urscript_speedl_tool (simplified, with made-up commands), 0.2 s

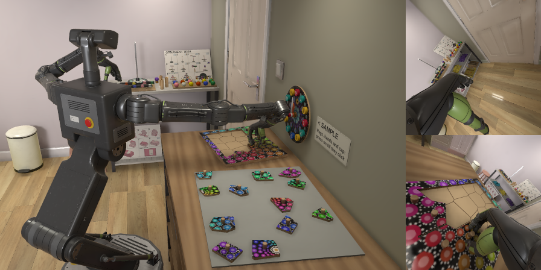R 253 713 1531, -1 100 -1, -70 0 71, 24, tips 15 27 124, 24 66 125, 7 67 125, -10 41 64, -21 38 57. L -494 514 1905, 0 100 0, -49 0 -87, 96, tips 15 12 123, 21 -106 124, 4 -106 125, -13 -107 122, -28 -104 102. Base. Camera 748, 0 40 92, 100 0 0

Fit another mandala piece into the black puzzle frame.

right: speedl(in_tool([0.003, -0.001, -0.076, 0.00, 0.00, 0.00]), a=5)
right: rq_move(189)
right: set_thumb([0.000, 0.000, 0.000])
right: set_index([0.000, 0.000, 0.000])
right: set_middle([0.000, 0.000, 0.000])
right: set_ring([0.000, 0.000, 0.000])
right: set_little([-0.002, 0.000, 0.009])
left: speedl(in_tool([0.000, 0.000, 0.000, 0.00, 0.00, 0.00]), a=5)
left: rq_move(0)
left: set_thumb([0.000, 0.000, 0.000])
left: set_index([0.000, 0.000, 0.000])
left: set_middle([0.000, 0.000, 0.000])
left: set_ring([0.000, 0.000, 0.000])
left: set_little([0.000, 0.000, 0.000])
set_base([0.000, 0.000, 0.00])
